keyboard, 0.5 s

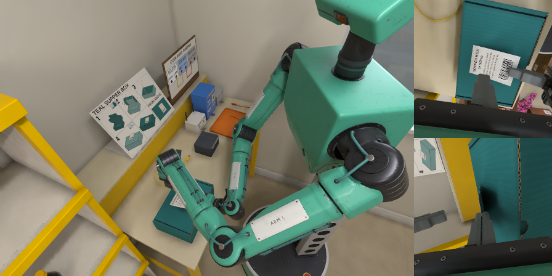R -125 955 509, -87 34 37, 31 94 -13, 0. L -191 884 536, -3 100 3, 92 4 -39, 0. Base. Camera 1931, -5 73 68, 100 6 0

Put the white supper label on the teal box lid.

R> d3 f14 s1 x1
